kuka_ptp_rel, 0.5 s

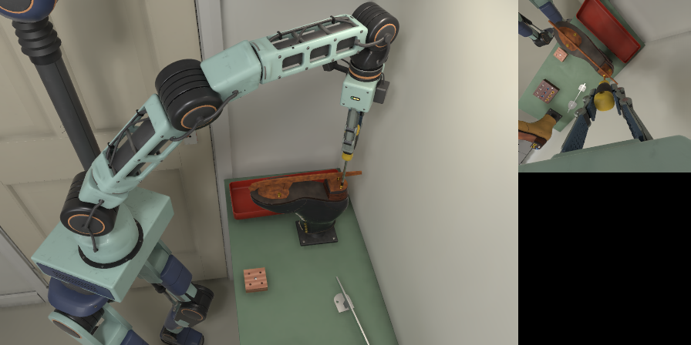R joints -20 36 31 57 -18 90 -129, 501 342 1198, 2 1 -100, 8 100 1, 32. Torso joints 387. Base. Camera 542 -382 1891, -22 61 -76, 94 34 0

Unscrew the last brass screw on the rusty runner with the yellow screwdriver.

PTP_REL {A1 -5.00, A2 -1.95, A3 -10.67, A4 0.83, A5 6.58, A6 -1.36, A7 55.35}
GRIP(0.0)
